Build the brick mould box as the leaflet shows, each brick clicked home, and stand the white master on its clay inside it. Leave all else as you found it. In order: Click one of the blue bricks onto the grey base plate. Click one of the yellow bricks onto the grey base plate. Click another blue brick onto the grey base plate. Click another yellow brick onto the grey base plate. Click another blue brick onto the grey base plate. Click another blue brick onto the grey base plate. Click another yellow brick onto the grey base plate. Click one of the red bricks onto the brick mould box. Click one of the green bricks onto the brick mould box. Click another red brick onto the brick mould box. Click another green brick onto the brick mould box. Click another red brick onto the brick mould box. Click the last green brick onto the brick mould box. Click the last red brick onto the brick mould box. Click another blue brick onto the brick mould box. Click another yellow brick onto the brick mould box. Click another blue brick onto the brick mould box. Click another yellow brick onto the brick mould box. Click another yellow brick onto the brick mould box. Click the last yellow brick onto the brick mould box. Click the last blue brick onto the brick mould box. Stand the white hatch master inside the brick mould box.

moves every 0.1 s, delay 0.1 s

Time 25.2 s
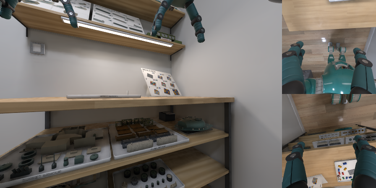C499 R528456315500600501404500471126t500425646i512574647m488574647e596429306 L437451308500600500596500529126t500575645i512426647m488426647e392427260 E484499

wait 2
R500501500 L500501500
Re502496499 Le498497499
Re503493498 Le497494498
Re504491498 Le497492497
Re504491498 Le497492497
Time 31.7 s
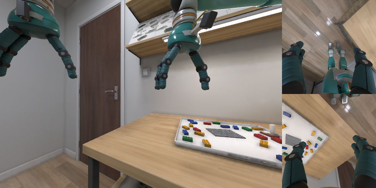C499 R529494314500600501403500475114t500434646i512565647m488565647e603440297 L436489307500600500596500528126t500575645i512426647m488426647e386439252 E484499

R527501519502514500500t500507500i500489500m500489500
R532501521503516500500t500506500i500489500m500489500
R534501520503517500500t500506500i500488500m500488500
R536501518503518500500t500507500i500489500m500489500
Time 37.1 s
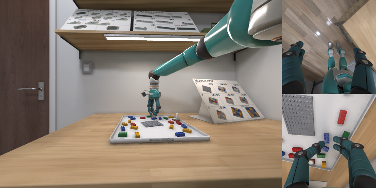C500 R518526400499600500457500590021t500481645i512518647m488518647e565451345 L403483267500600500569500572126t500575645i512426647m488426647e386434195 E454500

R500499500500500500500
hold
R499500499
R499502498
R499504497
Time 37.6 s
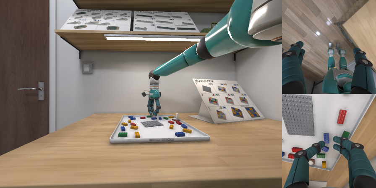C500 R517526400499600500457499590021t500481645i512518647m488518647e566451345 L403483267500600499569500572126t500575645i512426647m488426647e386434195 E454500

R500504496
R500505496
R500508497
R500510499
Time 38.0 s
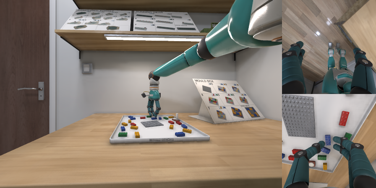C500 R517528399499600500457499590021t500481645i512518647m488518647e566451344 L403483267500600499569500572126t500575645i512426647m488426647e386434195 E454500

R500510500
R500508500
R500504500
hold
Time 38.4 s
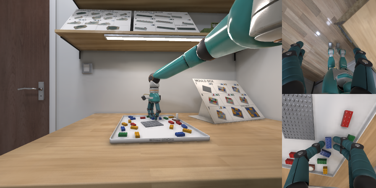C500 R517531399499600500457499590021t500481645i512518647m488518646e566452345 L403483267500600500569500572126t500575645i512426647m488426647e386434195 E454500

hold
R500501500t500504500i500496500m500496500
R500499500i500495500
Rt500505500i500495500m500495500
Rt500505500i500495500m500495500
Rt500499500i500499500m500498500
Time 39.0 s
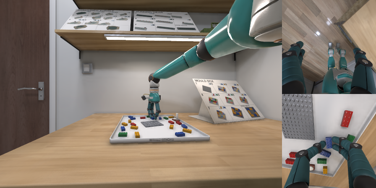C500 R517531399499600500457499590014t500484646i512515647m488515647e566452345 L403483267500600499569500572126t500575645i512426647m488426647e386434195 E454500

Rt500503499i500497499m500498499
Rt500506497i500495498m500496498
Rt500508497
Ri500495498m500495498
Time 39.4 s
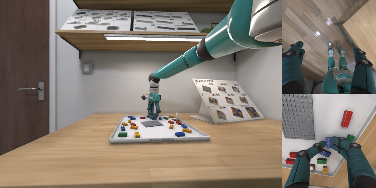C500 R517531399499600500457499590012t500484645i512514647m488514646e566452345 L403483267500600499569500572126t500575645i512426647m488426647e386434195 E454500

hold
hold
R500498500
R500495500
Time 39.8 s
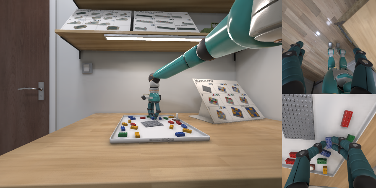C500 R517531399499600500457499590012t500485645i512513647m488514646e566452345 L403483267500600499569500572126t500575645i512426647m488426647e386434195 E454500

R500492500
R499491499500499499500
R497493497500494500500
R495497494500487500500
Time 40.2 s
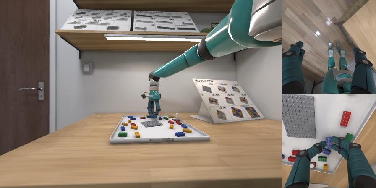C500 R517528398500600500456500590012t500485645i512513647m488514646e566451344 L403483267500600499569500572126t500575645i512426647m488426647e386434195 E454500

R493499489500478500500
R490500484499470500500
R488500481499465501500e502496498
R487500481500463501500
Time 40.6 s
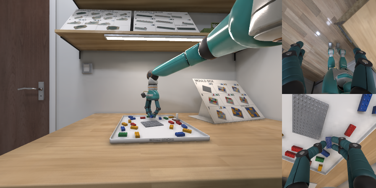C500 R513527393499600499426500568012t500485645i512513647m488514646e567450344 L403483267500600499569500572126t500575645i512426647m488426647e386434195 E454500

R487500481500463501500
R487500481500463501500
R487500481499463501500
R487500481499464500500
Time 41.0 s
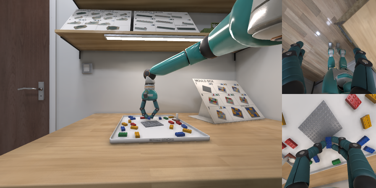C500 R507527384498600499402499518012t500485645i512513647m488514646e568450344 L403483267500600499569500572126t500575645i512426647m488426647e386434195 E454500

R489500483500468500500
R491500486500473501500
R494502491500483501500
R497503496500492500500
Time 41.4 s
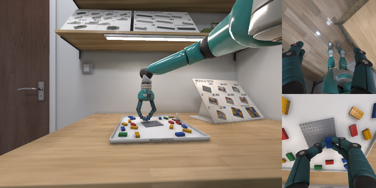C500 R503527378499600498404498473012t500485645i512513647m488514646e568450344 L403483267500600499569500572126t500575645i512426647m488426647e386434195 E454500

R499504499500497500500
R499503500
R500502500
R500501500500500500500
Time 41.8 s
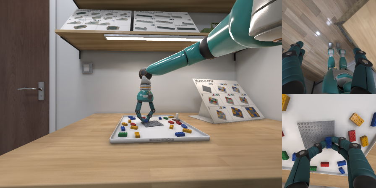C500 R502529377499600499405498469012t500485645i512513647m488514646e567451344 L403483267500600499569500572126t500575645i512426647m488426647e386434195 E454500

hold
hold
R500500499500501500500t500506498m500496499
R499501498500502500500t500505498m500497499
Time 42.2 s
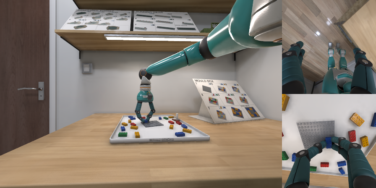C500 R502529377499600498405498469012t500485645i512513647m488514646e567451344 L403483267500600499569500572126t500575645i512426647m488426647e386434195 E454500

Ri500496499
Rt500504499i500497499
R500502500m500497499e498497500
R500504500m500498499
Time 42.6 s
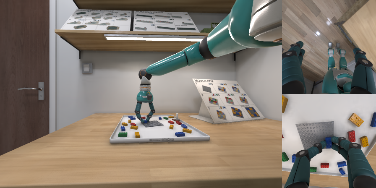C500 R502529376499600498404498470012t500484645i512513647m488514646e567450344 L403483267500600499569500572126t500575645i512426647m488426647e386434195 E454500

R500501500
R501498500
R501497500
Ri500497499
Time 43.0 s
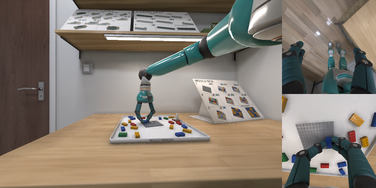C500 R502529376499600499404498470012t500485646i512514647m488514646e567450344 L403484267500600499569500572126t500575645i512426647m488426647e386434195 E454500

R500502500
R500504500
R500501500
R501497500
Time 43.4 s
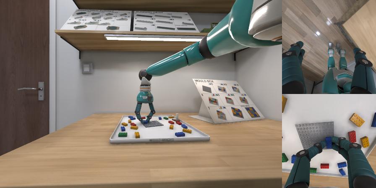C500 R502530376499600499405498470012t500485646i512514647m488514646e567450344 L403484267500600499569500572126t500575645i512426647m488426647e386434195 E454500

R502498501
hold
hold
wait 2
R499501500500501500500
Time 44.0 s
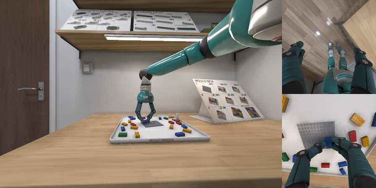C500 R503529377499600499404498470012t500485646i512514647m488514646e567450344 L403483267500600499569500572126t500575645i512426647m488426647e386434195 E454500

R499502500
R500503500
R500501500
R500498499
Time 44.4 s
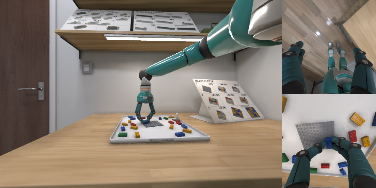C500 R503530377499600499404498471012t500485646i512514647m488514646e567450344 L403483267500600500569500572126t500575645i512426647m488426647e386434195 E454500

hold
R499499500
R499502500
R500503500
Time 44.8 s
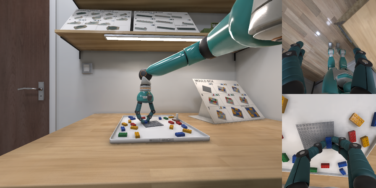C500 R502530376499600499404498471012t500485646i512514647m488514646e567450344 L403483267500600499569500572126t500575645i512426647m488426647e386434195 E454500

R500501500
R500498500
R499498500
R498499500
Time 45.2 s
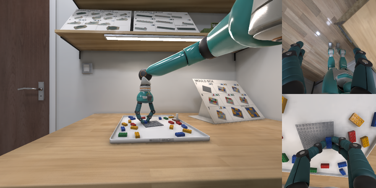C500 R502530376499600499404498471012t500485646i512514647m488515646e567450344 L403484267500600499569500572126t500575645i512426647m488426647e386434195 E454500

hold
hold
hold
R501501500500499500500
R501501500500498500500
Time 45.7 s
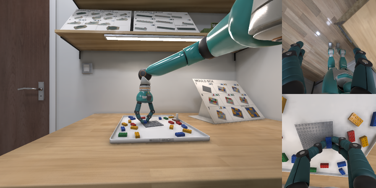C500 R502530376499600499404498471012t500485646i512514647m488515646e567450344 L403483267500600499569500572126t500575645i512426647m488426647e386434195 E454500

R501502500
R501503500
R501501500
R501499500
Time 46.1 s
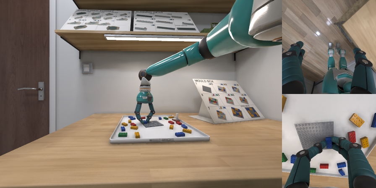C500 R502530376499600499405498470012t500485645i512514647m488515646e567450344 L403483267500600500569500572126t500575645i512426647m488426647e386434195 E454500

R501498500
R500499500
R500502500
R500504500
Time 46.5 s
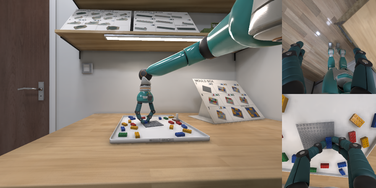C500 R502530376499600499405498470012t500485645i512514647m488515646e567450344 L403483267500600499569500572126t500575645i512426647m488426647e386434195 E454500

R500501500
R500498500
R501499500
R502500501
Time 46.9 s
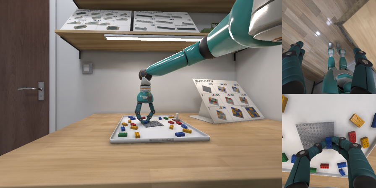C500 R503530376499600498405498470012t500485646i512514647m488515646e567450344 L403484267500600499569500572126t500575645i512426647m488426647e386434195 E454500

hold
hold
hold
R499500500500502500500
R499500500500503500500
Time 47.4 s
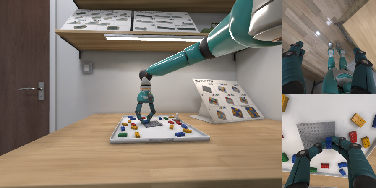C500 R503530377499600498405498470012t500485646i512514647m488515646e567450344 L403483267500600499569500572126t500575645i512426647m488426647e386434195 E454500

R499502500500502500500
R499503500
R500501500
R500498500
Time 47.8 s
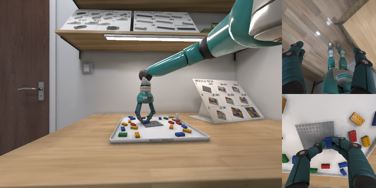C500 R502530377499600499404498472012t500485645i512514647m488515646e567451344 L403483267500600500569500572126t500575645i512426647m488426647e386434195 E454500

hold
hold
R500502500
R499504500
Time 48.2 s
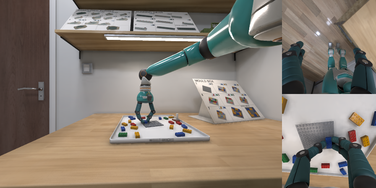C500 R502530377499600499404498472012t500485646i512514647m488515646e567451344 L403483267500600499569500572126t500575645i512426647m488426647e386434195 E454500

R498502499
R498499499
hold
hold
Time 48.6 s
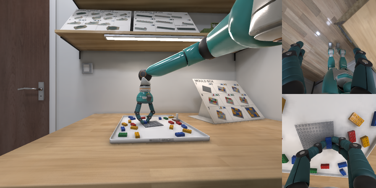C500 R502530376499600499404498472012t500485646i512514647m488515646e567451344 L403484267500600499569500572126t500575645i512426647m488426647e386434195 E454500

hold
Rt500503499i500498499m500499500
Rt500501500i500499500
Rt500499500i500501500m500501500
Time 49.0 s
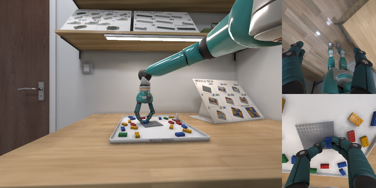C500 R502530376499600499404498472013t500485646i512514647m488515647e567451344 L403483267500600499569500572126t500575645i512426647m488426647e386434195 E454500

Rt500498500i500502500m500502500
Rt500496500i500504500m500504500
Rt500497500i500503500
Rm500501500
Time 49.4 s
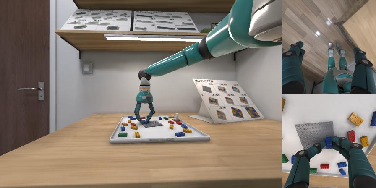C500 R502530376499600499404498472019t500482646i512517647m488518647e567451344 L403483267500600499569500572126t500575645i512426647m488426647e386434195 E454500

hold
R500499500500501500500
R500494500
R501490500500502502500i500501500
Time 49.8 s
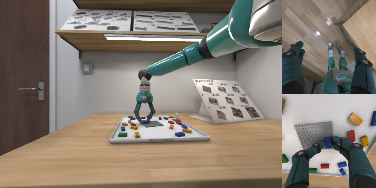C500 R502529376499600499404498473020t500481646i512518647m488518647e567450344 L403484267500600499569500572126t500575645i512426647m488426647e386434195 E454500

R503491499499507505500
R505494498499510507500
R504498499500507505500m500501500
hold
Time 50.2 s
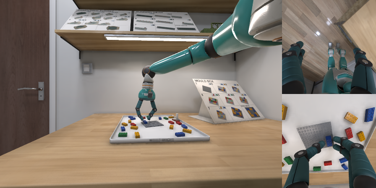C500 R503526376491600499402491484021t500481646i512519647m488518647e573450342 L403483267500600500570500572126t500575645i512426647m488426647e386434195 E454500

hold
hold
R506501498499509506500t500504500i500496500m500496500
R510503497499517512500t500505498i500495498m500496499
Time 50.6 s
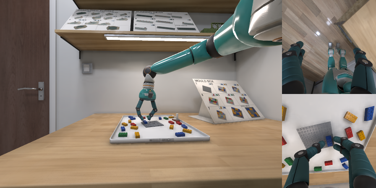C500 R504526376487599499401487489020t500481646i512518647m488518647e575450341 L403484267500600499569500572126t500575645i512426647m488426647e386434195 E454500

R509503498501513510500t500503500i500496500m500497500
R503504499503505504500t500505498i500495499m500496499
R499512499507501500500t500510497i500492498m500493498
R498519499509500499500t500499500i500500501m500499500
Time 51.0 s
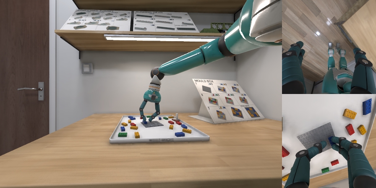C500 R505528375478597506402478500007t500488644i512512645m488512645e581451337 L403483267500600500569500572126t500575645i512426647m488426647e386434195 E454500

R501519499503500499500t500496502i500503502
R505520500494500498500i500506504m500505503
R505520502484500497500i500507504m500505503
R505517502479500497500i500508505m500506504
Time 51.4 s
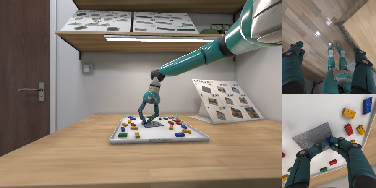C499 R505529376476597502403476501009t500485646i512510643m488511643e580451339 L403484267500600500570500572126t500575645i512426647m488426647e386434196 E454500

R505502501488499497500i500509506m500507505
R504488499500499495500i500509506m500507507
R493484501506499489500i500504502
R484486504507499483500i500498499m500500501e467491514
